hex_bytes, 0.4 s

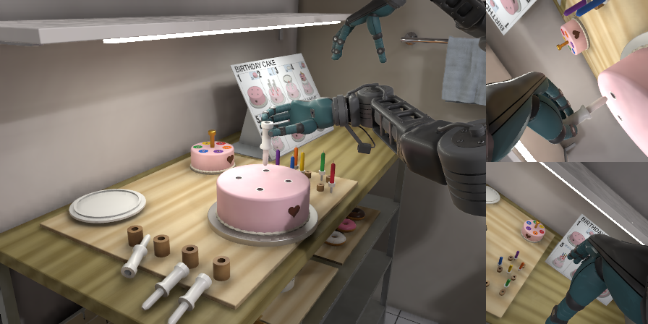R 282 116 1070, 0 100 0, -84 0 54, 96, tips 15 -12 123, 21 106 124, 4 106 125, -13 107 122. L 56 246 862, -87 15 -47, 46 -9 -89, 14, tips 15 -30 124, 21 -59 125, 4 -60 125, -12 -56 122. Base. Camera 1288, 0 34 94, 100 0 0

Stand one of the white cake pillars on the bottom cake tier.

8008008008008008000008008008008008008008008008008008008008CA7ED8207EF827887FF1800800800800800800800800800800800800800800800
